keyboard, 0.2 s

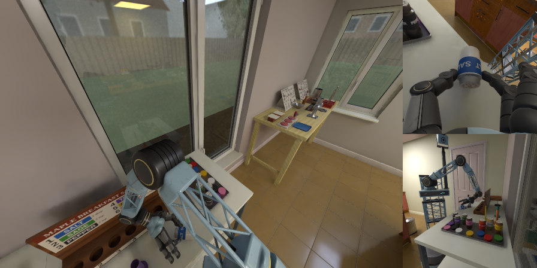R -124 854 291, 81 57 -11, 0 -19 -98, 48, tips 0 -37 175, 30 110 169, 0 34 177, -30 108 170. Base. Camera 929, 0 57 82, 100 0 0

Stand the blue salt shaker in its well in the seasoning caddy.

> a14 r42 s5 e1 j3 x14 index 0 -4 3 ring 0 -5 3
